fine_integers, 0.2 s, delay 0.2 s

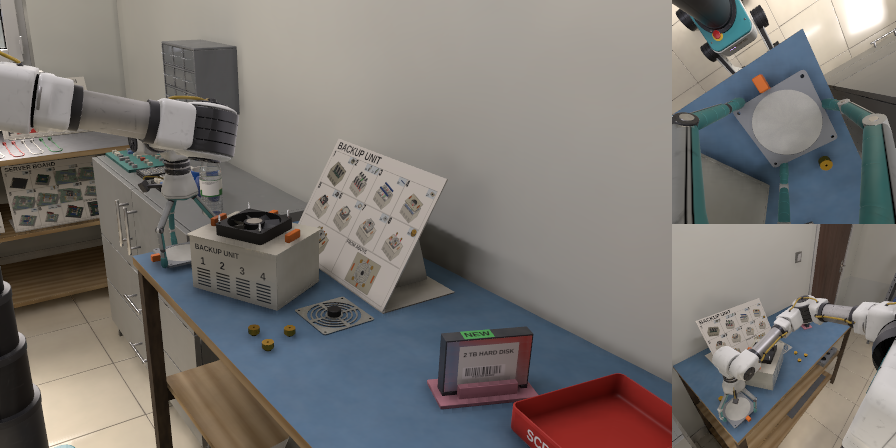R 457 87 837, 1 0 -100, 86 51 1, 131, tips 0 -72 199, 60 35 200, -64 37 200. Base. Camera -35 -1371 1463, 50 79 -35, 85 -53 1
45668,8741,83734,15475,27281,122,13107,0,-7245,19931,5978,3484,20018,-6415,3721,19977,0,0,0

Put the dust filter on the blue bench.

45726,8799,83038,15465,27277,153,11657,-200,-5451,20032,4681,2686,20118,-4085,1879,20076,-2,1,0
